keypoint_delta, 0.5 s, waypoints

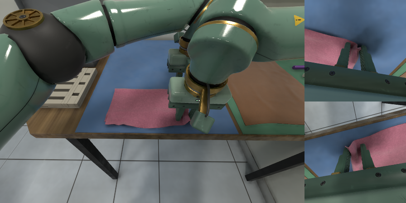R 87 278 194, -3 99 12, -100 -3 1, 24. L 96 279 295, -3 99 -12, 100 4 1, 23. Base. Head 0 49. Camera 295, 0 75 66, 100 0 0

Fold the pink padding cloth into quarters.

R493503501489499499510500499 L493503502492499497510500497 B500500500 E500500
